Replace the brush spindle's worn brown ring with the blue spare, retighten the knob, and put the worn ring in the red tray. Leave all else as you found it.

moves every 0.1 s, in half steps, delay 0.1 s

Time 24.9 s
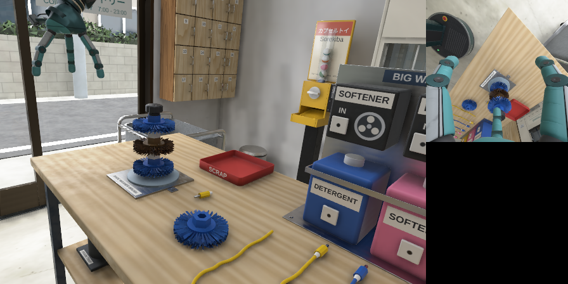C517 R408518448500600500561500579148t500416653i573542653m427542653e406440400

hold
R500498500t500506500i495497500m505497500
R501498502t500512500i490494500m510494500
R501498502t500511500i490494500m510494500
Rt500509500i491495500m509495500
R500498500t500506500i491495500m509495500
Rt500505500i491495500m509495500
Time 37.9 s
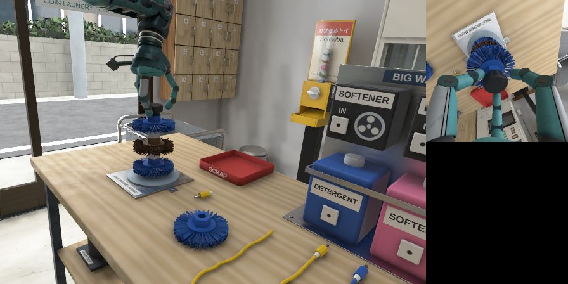C517 R465537444507597523529476593055t500465652i531518652m469518653e435464390

R500500500500612500500
R498502501500612500500
R499500503501612502500
R501498502501612502500
R501500502500612500500
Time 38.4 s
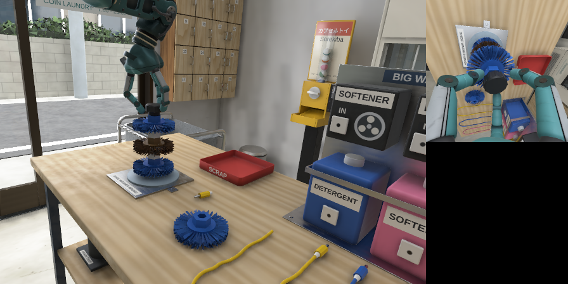C517 R465537444523597505595476520055t500465652i531518652m469518653e436465389

R501500502500612500500
R502500504500612500500
R501500502500612500500
R503500501502610499500
R503502501502610499500
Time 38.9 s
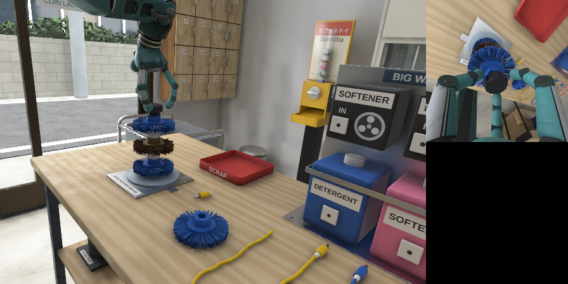C517 R466537444517597483571476434055t500465652i531518652m469518653e435470385

R503500501500608500500
R501500502500596500500
R501500502502576499500
R500500500500544500500
hold
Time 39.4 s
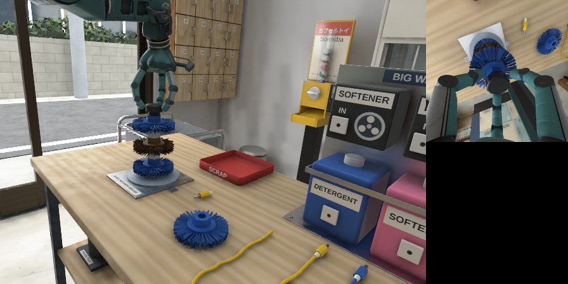C517 R466537444497597477487477404055t500465652i531518652m469518653e433474383

hold
hold
Rt500505500i496498500m505497500
R499500498500498500500
Rt500505500i496498500
R500500500t500505500i496498500m501500500
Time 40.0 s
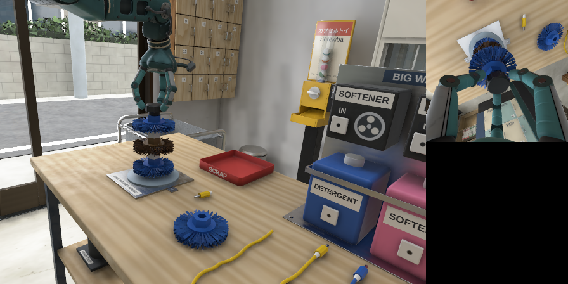C517 R466537444496597476485476404048t500468652i529516652m472516653e433474383

R500500500500498500500t500505500i496498500
R500500500500494500500t500505500i496498500
R500500500500470500500t500504498i494497498m508495497
R497500499500440500500t500512495i484491493m519489492
R496500497500412500500t500518492i477487488m526485487
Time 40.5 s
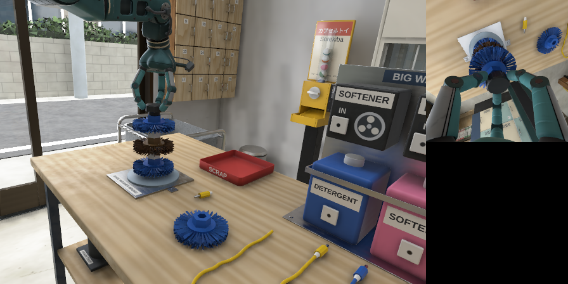C517 R466537444499597476495476403043t500472653i525515653m473516653e433474383

R496498497500394500500t500520491i475486486m527485486
R499498498500386500500t500520491i474486486m527484486
R501498497500386500500
R503498496500386500500i475486486
R503498496500384500500
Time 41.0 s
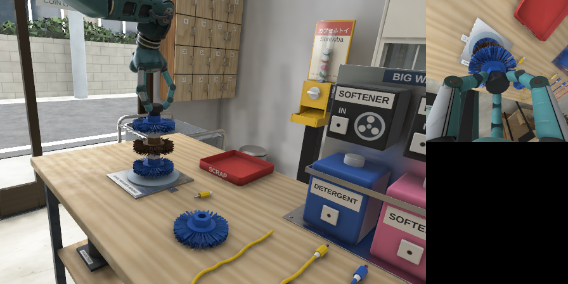C517 R465537444519597485576476440039t500474652i524514652m475515652e435471385

R505498497500384500500
R505498497499384498500
R506498499499386498500
R509498500499386498500
R509498500499384498500
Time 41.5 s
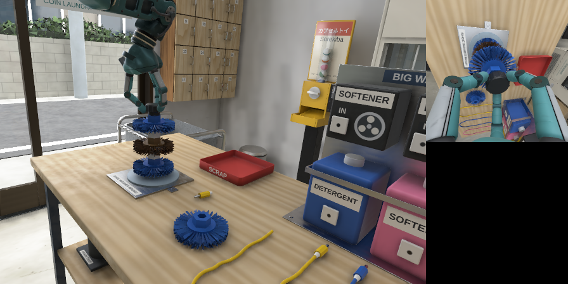C517 R465537443521597510589477539039t500474652i524514652m475515652e436466388

R508498503501384497500
R509498504501384497500
R509498504501386497500
R508498507501384497500
R508498507501384497500
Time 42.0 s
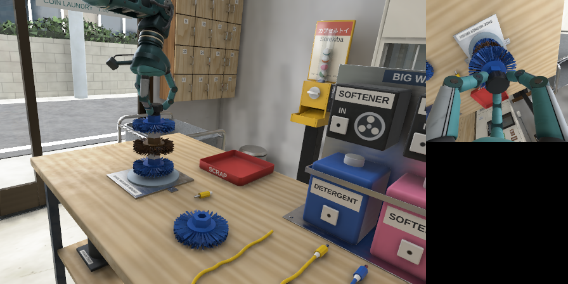C517 R465537443501597524507476597039t500473652i524514652m475514652e435465390

R506498508501384497500
R505498509502384499500
R505498509502384499500
R503498510504384498500
R501498511504384498500
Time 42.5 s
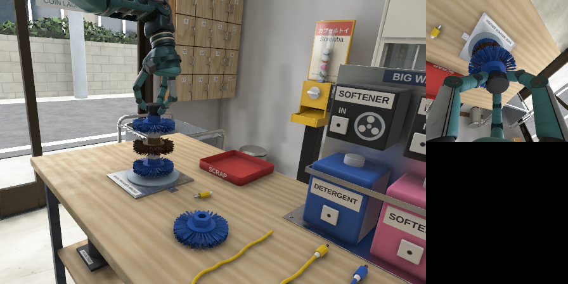C517 R466537443479597512418476552039t500474652i524514652m475514652e433469387

R500498509502386499500
R499498507502402499500
R499498507502420499500
R498498505502454499500
hold
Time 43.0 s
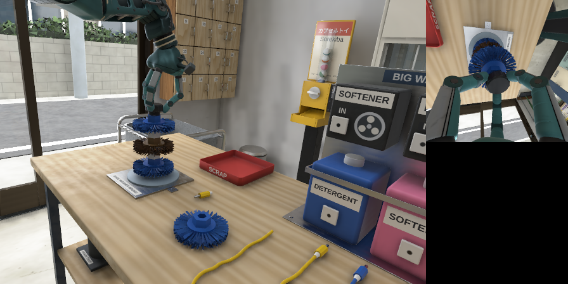C517 R466537444478597490410476463039t500474652i524514652m475514652e432474385

hold
hold
R499498503t500510496i486493494m514492494
R499498503501502502500t500499500i499500500m501500500
Ri501500500m499500500
R499498503500508500500t500499500i501501500m499501500
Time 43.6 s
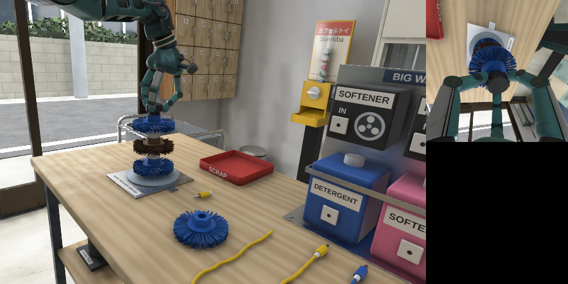C517 R466537444479597489413476457041t500473652i525515652m475515652e432474384

R500500500500532500500t500499500i501501500m499501500
R499500498500558500500t500498500i501501500m498501500
R501500497500586500500t500494500i503502500m496502500
R498500496500604500500t500493500i503502499
R498500496500610500500i502501500
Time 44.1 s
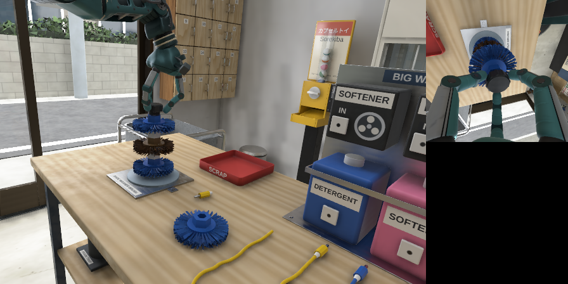C517 R466537444476597499403476495048t500469652i529516653m472516652e432473385

R498500496498612501500t500498500
R499500498498612501500
R499498498500612500500t500501500
R499498498500612500500
R499500498500612500500
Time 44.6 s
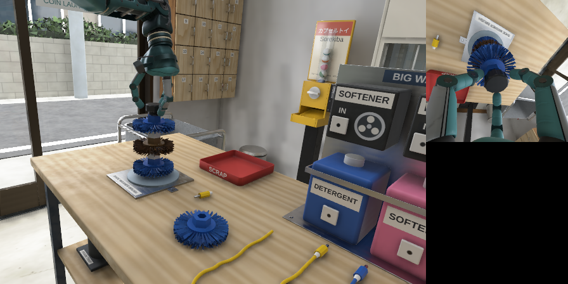C517 R465537444487597521448476582055t500464652i531518653m469518652e433468388

R497500499500612500500
R497500499500612500500
R498500501498612501500
R498498501500612500500
R501498502500612500500
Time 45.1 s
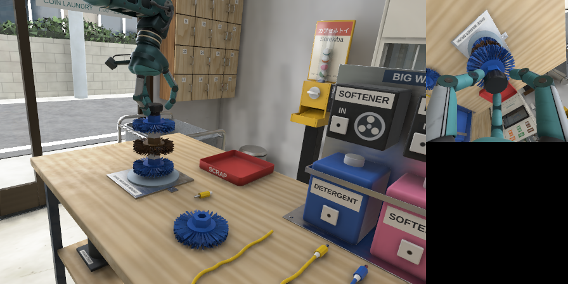C517 R465537444511597521546476586054t500465652i531518653m469518652e436463390

R500502500501612502500
R499498503500612500500
R499500503500612500500
R501500502500612500500
R501502502500612500500
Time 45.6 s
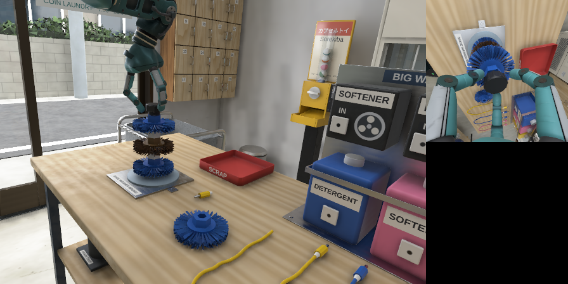C517 R465537444524597500597476502054t500465652i531518653m469518652e436466388

R501502502502612499500
R503500501502612499500
R503500501500610500500
R504498503500608500500
R501500502502596499500
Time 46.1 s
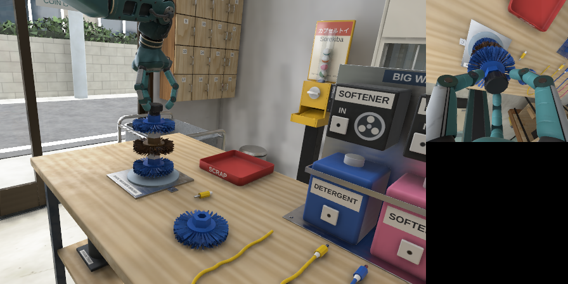C517 R466537444512597479550476417054t500465652i531518653m469518652e434472384

R501500502502576499500
R500500500500542500500
R499500498500514500500
hold
hold
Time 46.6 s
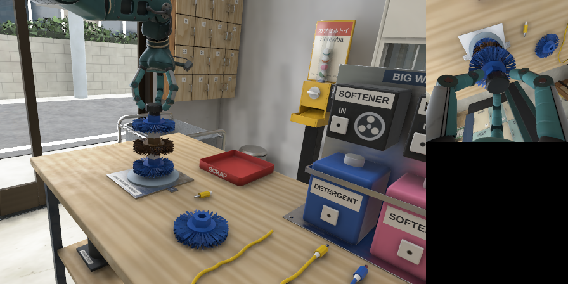C517 R466537444499597476498476403054t500465652i531518653m469518652e433474383

Rt500502500i497498500m502499500
Rt500504500i495497500m504497500
R500500500500498500500
Rt500504500i495497500m504498500
Rt500504501i495497500m504497500
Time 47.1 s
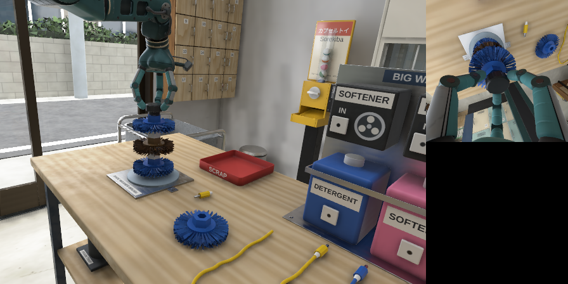C517 R466537444500597476499476403046t500468652i526515653m472516653e433474383

R500500500500494500500t500504501i499500500m500500499
R498500501500470500500t500504500m500500499
R498500501500440500500t500501499i497498499m503498499
R497500499500412500500t500509497i486492495m514492496
R498500496498394501500t500516493i476486488m524487490
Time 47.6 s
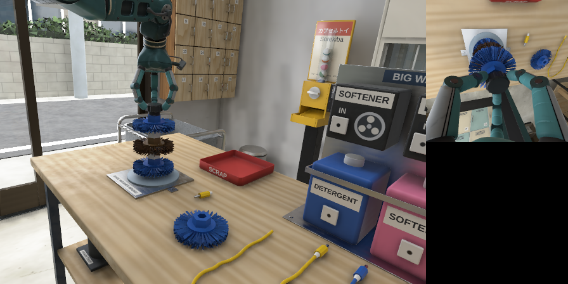C517 R465537444507597477529476407043t500472652i525515653m473516652e433474384

R498500496500386500500t500522490i471484484m529483485
R498500496500384500500
R500498496500386500500
R503498496498386501500
R504498496498384501500
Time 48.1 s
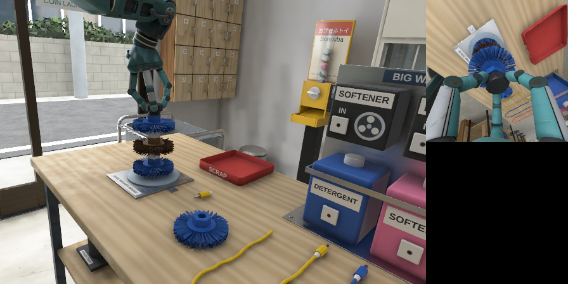C517 R465537444523597496595476480039t500473652i523513652m474515652e435470386

R505498497500384500500
R508498498499386498500
R508498498501384497500
R509498500501384497500
R510498502499386498500
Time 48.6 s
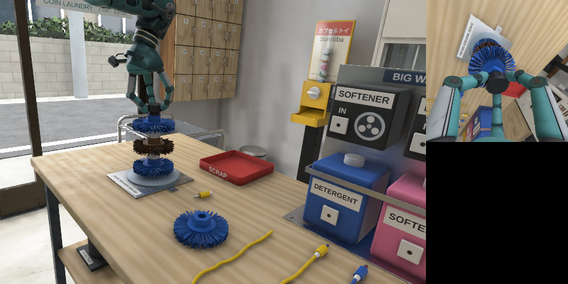C517 R465537443514597519562476575039t500473652i523513652m474515652e436464389

R511498504499386498500
R510498506501384497500
R510498506503384496500
R509498509503384496500
R507498510501384497500
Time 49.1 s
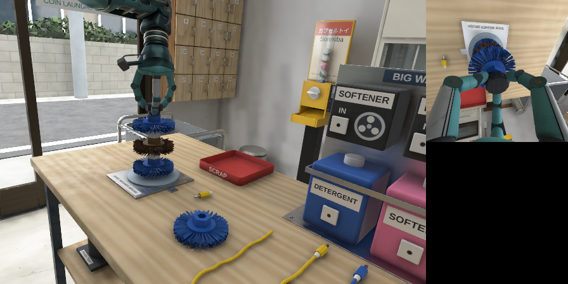C517 R465537443490597522464476590039t500473652i523514652m475515652e434466389

R505498511502384499500
R505498511504384498500
R504498512504384498500
R501496511504384498500
R499494512502388499500
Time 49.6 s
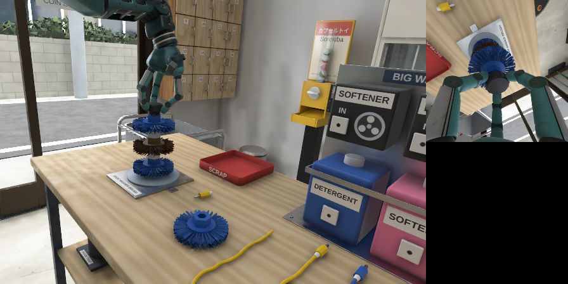C517 R466537443476597501404476510039t500473652i523514653m475515652e432471386

R498494510502400499500i472485484m528485485
R497492508504420500500i472485484
R498492505504456500500t500520491i472485484m528485485
R498492505i472485484m528485485
R498492505502498499500i472485484m528485485
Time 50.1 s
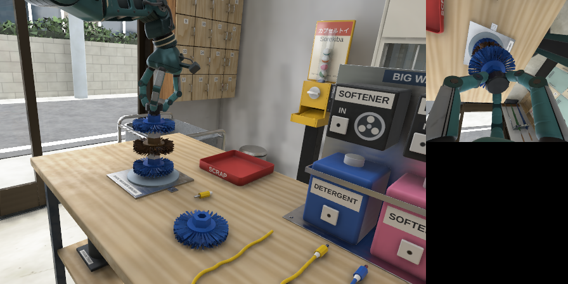C517 R466537443480597486419476447039t500473652i524514653m475515652e432475384

Ri471485484m528485485
Rt500515494i478489489m522488490
Rt500505498i492496497m508496497
Rt500499500i501500500m499500500
R500492504501502502500t500499500
R499494503501508502500t500499500i501501500m499501500
R500500500502532499500t500498500m498501500
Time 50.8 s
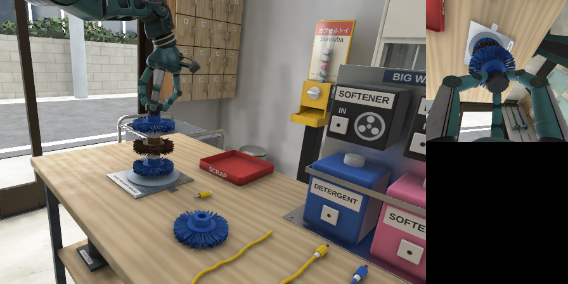C517 R466536444480597486419476446043t500471652i526515653m473515653e432474384

R500506500500560500500t500494500i504503499m495503500
R499506498500584500500i505503499m497502500
R501502497500602500500i505503499
R500500496500612500500i502501499
R501498497499612498500
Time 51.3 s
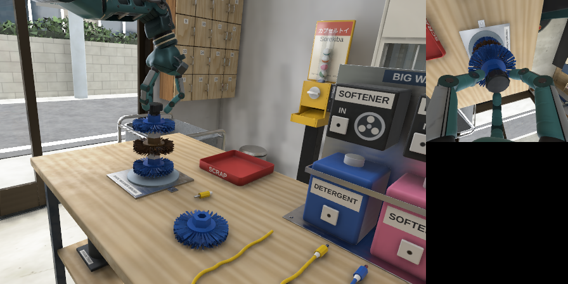C517 R466537444476597501403476502054t500466652i531518653m470517653e432473385

R498500496499612498500i499499500
R497500499500612500500
R497500499500610500500
R499500498500612500500
R497500499500612500500
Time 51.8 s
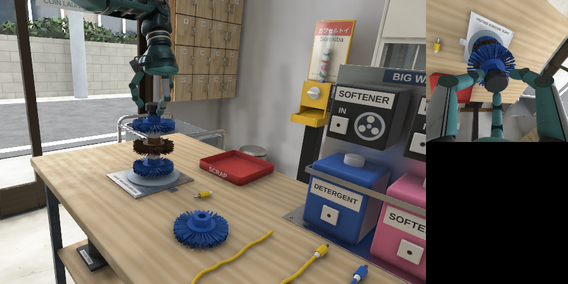C517 R466537444489597521454476586054t500465652i531518652m470517653e433467389

R497498499501612502500
R497498499501612502500
R498500501500612500500
R501500502498612501500
R501500502500610500500
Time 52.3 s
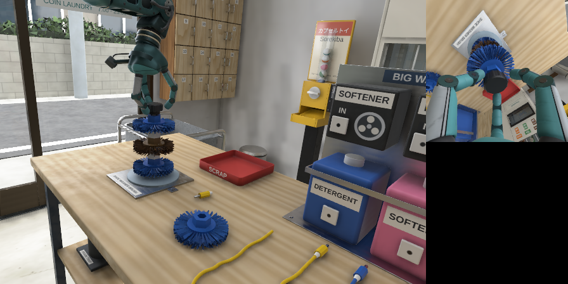C517 R465537444513597520552476582054t500465652i531518652m470517653e435464390

R499500503500610500500
R499500503500612500500
R501498502502614499500
R501500502503612501500
R501500502501612502500
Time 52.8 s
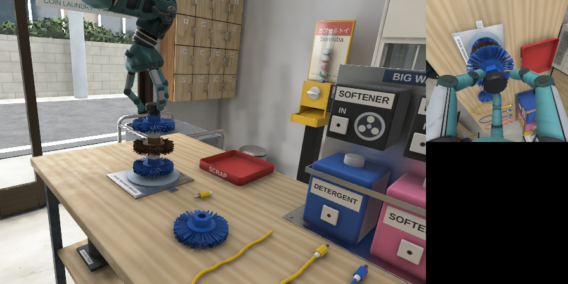C517 R465537444524597498597475495054t500465652i531518652m470517653e436467387

R503500501500612500500
R503502501500612500500
R503502501500610500500
R501500502500596500500
R501500502502574499500
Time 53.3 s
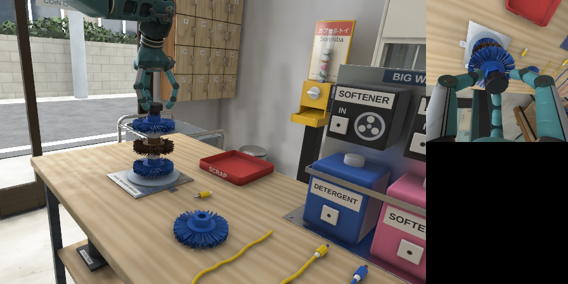C517 R466537444510597478544476413054t500465652i531518652m470517653e434472384

R500500500502542499500
hold
hold
R500500500
Rt500502500i498499500m503498500
